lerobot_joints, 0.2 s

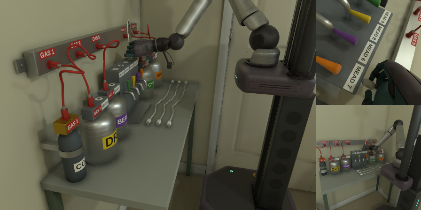R joints 33 44 42 116 -1 -48 -109, 657 15 262, 84 -48 -26, 50 87 0, 9, tips 15 30 105, 17 66 108, 6 44 69, -10 41 61, -22 40 55. Torso joints 698. Base. Camera 251 1084 508, 22 -88 -41, -97 -24 0
{"j1.pos": 32.9, "j2.pos": 44.4, "j3.pos": 42.5, "j4.pos": 116.2, "j5.pos": -1.5, "j6.pos": -48.0, "j7.pos": -109.2, "grip.pos": 10, "thumb_x.pos": 15.1, "thumb_y.pos": 30.5, "thumb_z.pos": 104.9, "index_x.pos": 17.3, "index_y.pos": 65.8, "index_z.pos": 108.0, "middle_x.pos": 6.1, "middle_y.pos": 43.6, "middle_z.pos": 68.5, "ring_x.pos": -10.0, "ring_y.pos": 41.1, "ring_z.pos": 60.6, "little_x.pos": -22.2, "little_y.pos": 40.0, "little_z.pos": 54.8, "t1.pos": 698.4, "forward.pos": 0.0, "left.pos": 0.0, "turn_left.pos": 0.0}

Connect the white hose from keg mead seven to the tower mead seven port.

{"j1.pos": 33.5, "j2.pos": 43.1, "j3.pos": 43.1, "j4.pos": 116.2, "j5.pos": -1.3, "j6.pos": -46.0, "j7.pos": -108.5, "grip.pos": 9, "thumb_x.pos": 15.0, "thumb_y.pos": 30.9, "thumb_z.pos": 104.7, "index_x.pos": 17.2, "index_y.pos": 65.0, "index_z.pos": 107.9, "middle_x.pos": 6.1, "middle_y.pos": 43.6, "middle_z.pos": 68.7, "ring_x.pos": -10.0, "ring_y.pos": 41.2, "ring_z.pos": 60.7, "little_x.pos": -22.0, "little_y.pos": 40.5, "little_z.pos": 54.4, "t1.pos": 698.4, "forward.pos": -0.1, "left.pos": -0.1, "turn_left.pos": 0.0}
